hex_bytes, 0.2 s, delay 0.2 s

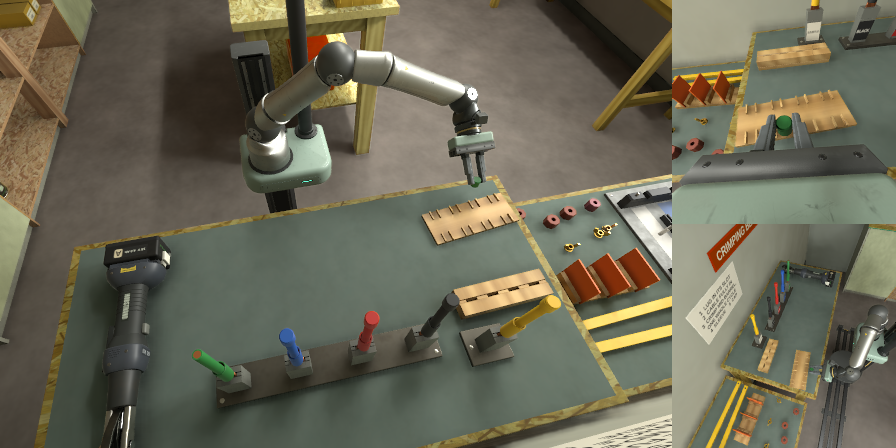R 392 748 610, 18 53 -83, -98 1 -20, 22. Base. Camera 1938, 1 85 53, 100 -1 0

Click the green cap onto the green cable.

93B9FF8857C47F77FFD8F800800800
